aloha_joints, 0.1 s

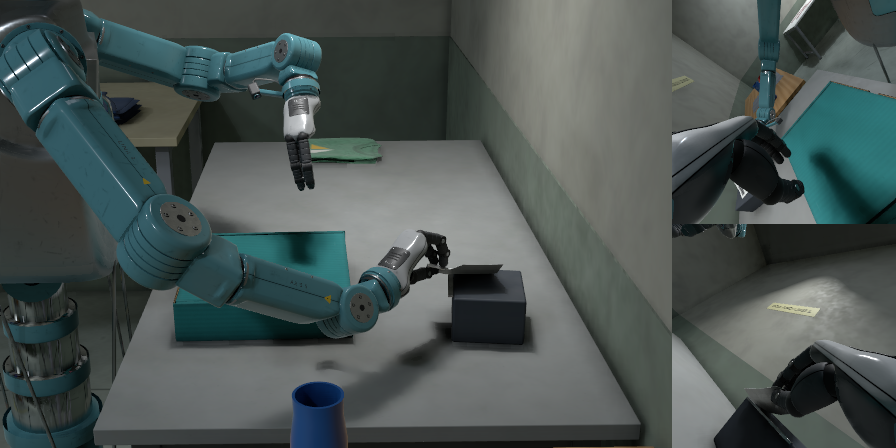R joints 39 48 -58 64 30 40 29, 610 -290 110, 73 47 -49, 41 27 87, 0, tips 16 41 123, 21 52 124, 4 54 124. L joints 70 15 -63 88 84 -72 -43, 460 -53 192, 12 -9 -99, 24 97 -6, 36, tips 15 -21 125, 21 -72 125, 4 -73 125. Torso joints 332. Base. Camera 121 -1550 681, 24 91 -35, 97 -26 -1
[1.226, 0.256, -1.105, 1.538, 1.465, -1.249, -0.753, 0.38, 0.015, -0.021, 0.125, 0.021, -0.072, 0.125, 0.004, -0.073, 0.125, 0.680, 0.835, -1.006, 1.120, 0.528, 0.702, 0.504, 0.00, 0.016, 0.041, 0.123, 0.021, 0.052, 0.124, 0.004, 0.054, 0.124, 0.332, 0.000, 0.000, 0.000]

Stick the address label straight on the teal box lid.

[1.226, 0.256, -1.105, 1.538, 1.465, -1.249, -0.753, 0.38, 0.015, -0.021, 0.125, 0.021, -0.072, 0.125, 0.004, -0.073, 0.125, 0.672, 0.847, -0.999, 1.145, 0.534, 0.691, 0.498, 0.00, 0.016, 0.043, 0.122, 0.021, 0.050, 0.123, 0.004, 0.054, 0.125, 0.332, 0.000, 0.000, 0.000]
